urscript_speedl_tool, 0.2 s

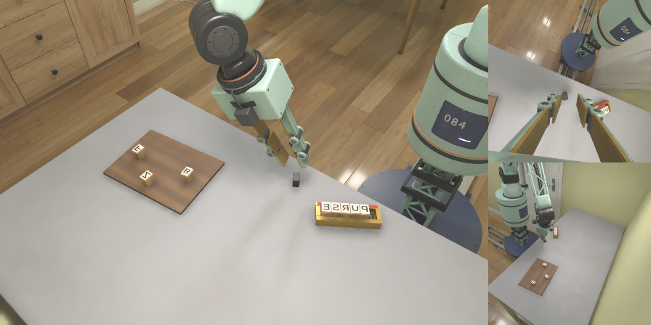R 91 635 598, 42 91 3, 83 -37 -43, 40. Base. Camera 730, -2 74 67, 100 2 0

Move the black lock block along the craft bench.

speedl(in_tool([-0.007, -0.015, -0.001, -0.29, 0.17, 1.32]), a=5)
rq_move(197)
set_base([0.000, 0.000, 0.00])
